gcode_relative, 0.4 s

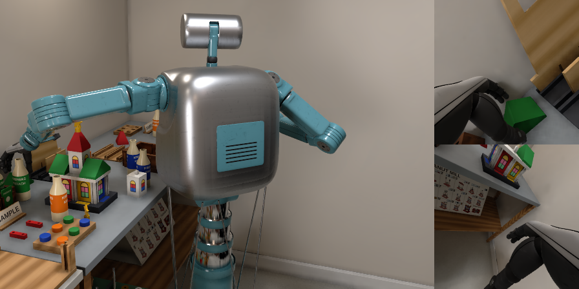R 249 -350 0, -9 0 -100, 100 0 -9, 96, tips 15 -12 123, 21 106 124, 4 106 125. L 368 616 58, 9 8 -99, -72 -68 -12, 73, tips 16 -3 125, 21 -90 126, 4 -90 125. Base. Camera -1236 720 664, 82 -48 -31, -49 -87 4

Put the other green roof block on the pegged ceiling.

T2 G91 G1 X-0.3 Y0.2 Z-15.4
